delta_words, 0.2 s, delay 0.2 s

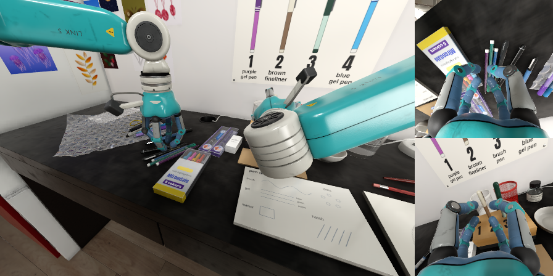R 170 123 365, 37 9 92, 36 91 -23, 31, tips 0 -22 123, 22 0 123, 0 22 123, -22 0 123. L -103 193 314, -1 100 -1, -100 -1 5, 20, tips 0 17 123, 17 0 123, 0 -17 123, -17 0 123. Camera 253, 0 50 87, 100 0 0

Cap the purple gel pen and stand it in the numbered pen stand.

R right 1 down 8 near 11 tipaway 2 cw 8 tipleft 40 close 1t500500500i500500500m500500500r499500500 L right 0 open 1t500500500i500500500m500500500r500500500
